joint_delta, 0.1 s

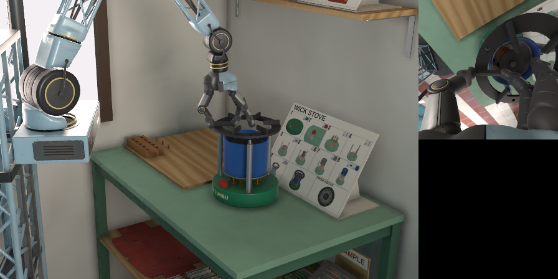R joints -35 23 -15 121 10 32 14, 581 207 1072, 8 2 -100, 100 -3 8, 48, tips 0 -37 175, 30 95 176, 0 35 178, -30 95 176. Torso joints 610. Base. Camera 386 -1726 1717, 7 94 -34, 100 -8 1

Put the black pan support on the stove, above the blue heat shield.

R510506508504509488490485t500526492i500500500m500459483r500500501 B500500500
